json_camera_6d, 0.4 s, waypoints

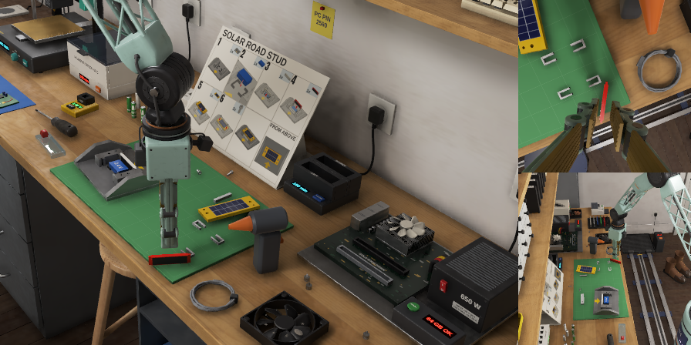R -183 123 1481, -5 85 53, 16 53 -83, 22. Base. Camera 977, 5 -85 -52
{"arm": {"position": [-0.183, 0.123, 1.481], "rotation": [0.987, -0.043, 0.158, 0.156, 0.529, -0.834], "gripper": 0.022}, "base": [0.000, 0.000, 0.000]}

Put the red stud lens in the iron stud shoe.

{"arm": {"position": [-0.185, 0.157, 1.505], "rotation": [0.986, -0.048, 0.160, 0.161, 0.521, -0.838], "gripper": 0.022}, "base": [0.000, 0.000, 0.000]}
